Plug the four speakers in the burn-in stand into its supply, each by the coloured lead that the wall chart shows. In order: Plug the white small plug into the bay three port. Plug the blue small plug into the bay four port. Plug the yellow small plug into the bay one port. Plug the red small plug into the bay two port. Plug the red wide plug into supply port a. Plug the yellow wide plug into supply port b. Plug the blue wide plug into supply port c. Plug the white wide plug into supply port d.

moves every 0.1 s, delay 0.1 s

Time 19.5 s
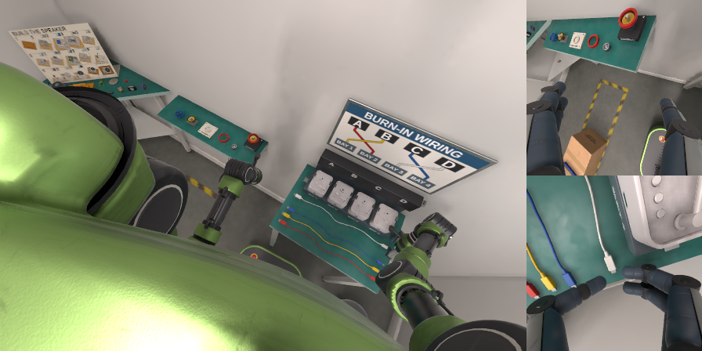C565 R638741278501600505572496569019t500482630i512518630m488518630e587647243 L479706354472577557585548478126t500575645i512426647m488426647e445652247

hold
hold
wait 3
R498499499
hold
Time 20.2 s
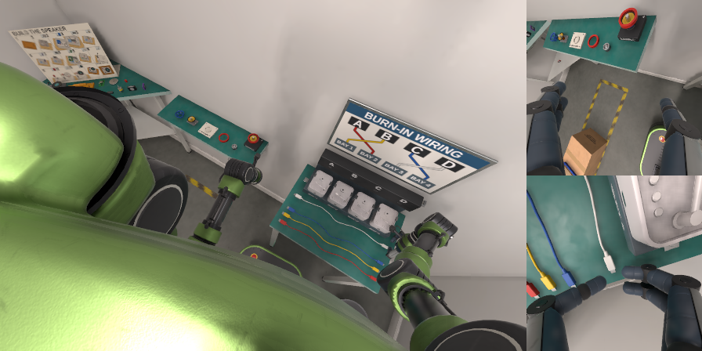C565 R638741278501600505572496569019t500482630i512518630m488518630e587647243 L479706354472577557585548478126t500575645i512426647m488426647e445652247

hold
hold
R499507499
R498516498
R498522497
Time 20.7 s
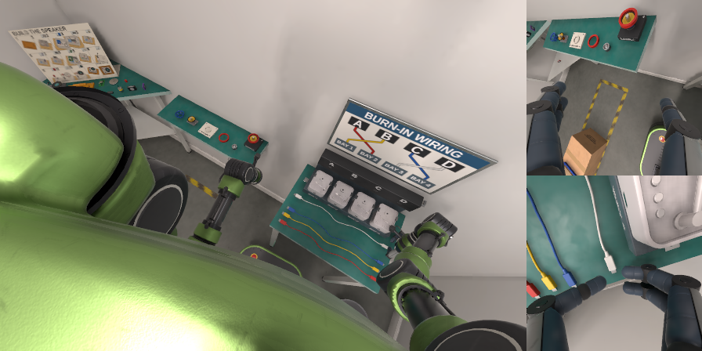C565 R638743278501600505572496569019t500482630i512518630m488518630e588647244 L479706354472577557585548478126t500575645i512426647m488426647e445652247

R497524497
R498520497
R496515496499500500500
R496508494499499500500
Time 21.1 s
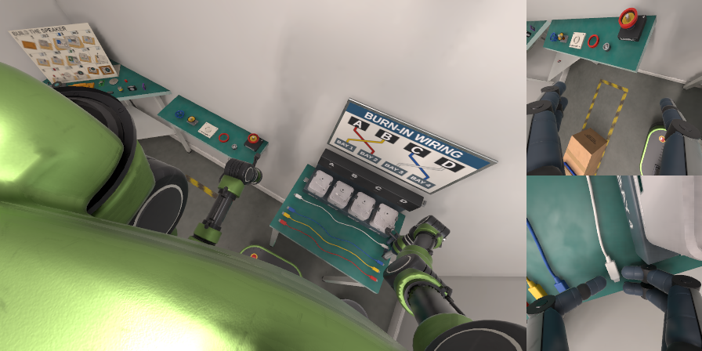C565 R637751277501600504572497569019t500482630i512518630m488518630e592644247 L479706354472577557585548478126t500575645i512426647m488426647e445652247

R494503491499498500500
R493501489
R492501488500498500500t500497502
R492501488500498501500
